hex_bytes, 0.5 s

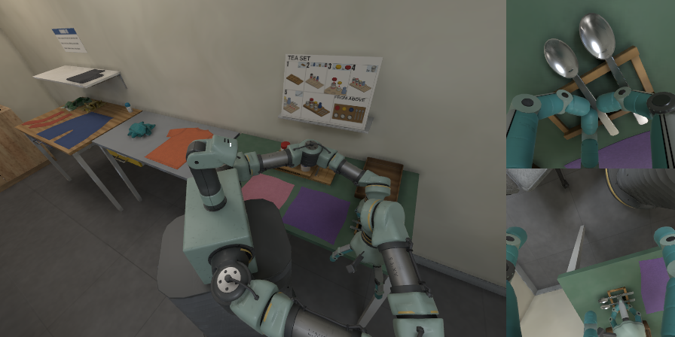R 238 695 311, 0 100 0, -18 0 98, 142, tips 0 -82 147, 71 41 147, -71 41 147. L 376 885 571, 0 100 0, -54 0 -84, 6, tips 0 15 132, 8 -5 132, -6 -5 132. Base. Camera 892, -8 66 75, 99 13 0

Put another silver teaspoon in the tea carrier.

800800800800800800000800800800800800800800800800804801774800800800FFF800800800800800800800800800800800800
